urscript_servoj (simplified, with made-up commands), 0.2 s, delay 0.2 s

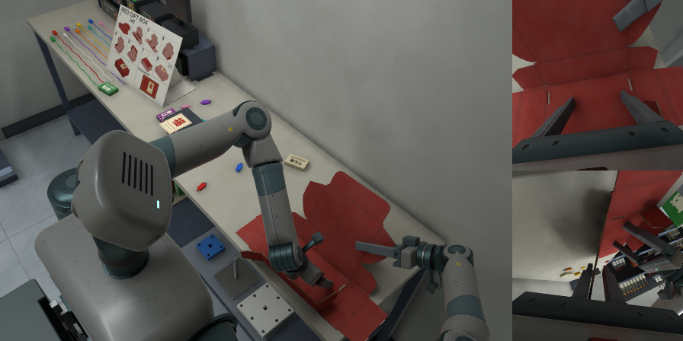R joints 66 31 -87 58 -35 70 -68, 661 -84 943, -23 87 -44, -87 2 49, 24. L joints 87 3 -130 113 -140 73 -50, 537 -20 859, 52 -1 -85, -1 -100 0, 110. Torso joints 809. Base. Camera -39 -393 1988, 46 51 -73, 74 -67 1
right: servoj([1.1588, 0.5348, -1.5126, 1.0040, -0.6106, 1.2264, -1.1940])
right: rq_move(207)
left: servoj([1.5246, 0.0482, -2.2646, 1.9669, -2.4421, 1.2695, -0.8721])
left: rq_move(36)
set_torso([0.809])
set_base([0.000, 0.000, 0.0000])

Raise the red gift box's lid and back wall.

right: servoj([1.1279, 0.5266, -1.5134, 0.9822, -0.6132, 1.2452, -1.2248])
left: servoj([1.5081, 0.0486, -2.2737, 1.9436, -2.4399, 1.2466, -0.8824])
set_torso([0.808])
set_base([0.000, 0.000, 0.0003])
